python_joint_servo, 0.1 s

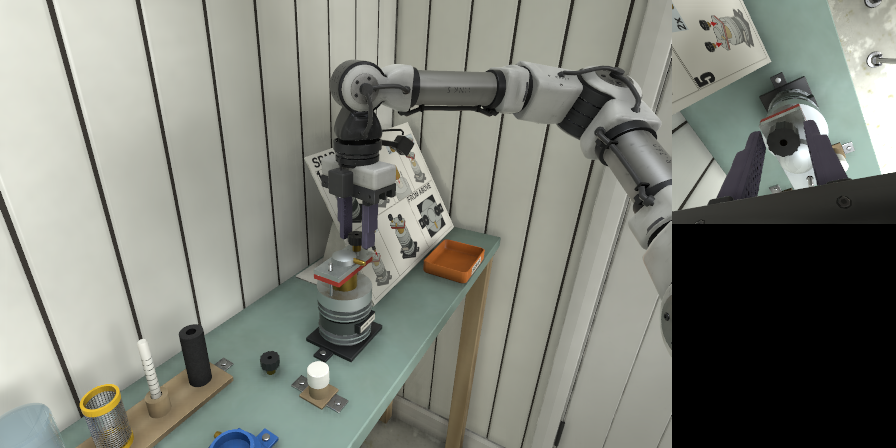R joints 51 114 -78 108 -64 93 149, 676 64 173, 1 -1 -100, -100 -2 -1, 38. Torso joints 525. Camera 276 469 445, 68 -61 -41, -67 -74 -2
arm.servo_j([0.892, 1.996, -1.358, 1.888, -1.110, 1.627, 2.609])
arm.gripper.move(0.038)
torso.move(0.525)

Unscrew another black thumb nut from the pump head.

arm.servo_j([0.892, 1.996, -1.357, 1.889, -1.110, 1.627, 2.607])
arm.gripper.move(0.016)
